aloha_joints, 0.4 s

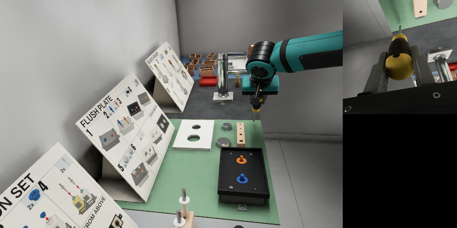R joints 52 1 103 -34 60 72, 384 -596 152, -21 -53 -82, 93 -36 0, 31. Camera 772 187 552, -8 -89 -45, -98 15 -10
[0.913, 0.023, 1.803, -0.594, 1.055, 1.261, 0.28]

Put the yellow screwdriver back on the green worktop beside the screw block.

[0.885, 0.013, 1.869, -0.571, 1.027, 1.294, 0.25]
